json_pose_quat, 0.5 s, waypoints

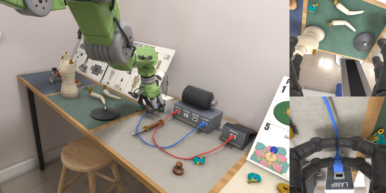R 556 -126 21, 23 -6 -97, 26 97 0, 0, tips 19 -8 131, 18 6 131, -18 14 130, -18 -14 130. L 550 200 301, 0 0 -100, 0 -100 0, 126, tips 18 74 147, 18 -74 147, -18 -74 147, -18 74 147. Base. Camera -193 -499 434, 81 45 -38, 50 -86 6
{"right": {"position": [0.556, -0.126, 0.021], "rotation": [0.121, 0.129, 0.984, -0.016], "gripper": 0.000, "thumb": [0.019, -0.008, 0.131], "index": [0.018, 0.006, 0.131], "middle": [-0.018, 0.014, 0.130], "ring": [-0.018, -0.014, 0.130]}, "left": {"position": [0.550, 0.200, 0.301], "rotation": [0.001, 1.000, 0.000, 0.000], "gripper": 0.126, "thumb": [0.018, 0.074, 0.147], "index": [0.018, -0.074, 0.147], "middle": [-0.018, -0.074, 0.147], "ring": [-0.018, 0.074, 0.147]}, "base": [0.000, 0.000, 0.000]}

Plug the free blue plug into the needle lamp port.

{"right": {"position": [0.565, -0.125, 0.019], "rotation": [0.122, 0.145, 0.982, -0.015], "thumb": [0.019, 0.002, 0.124], "index": [0.018, -0.008, 0.122], "middle": [-0.018, 0.001, 0.123], "ring": [-0.018, -0.002, 0.123]}}
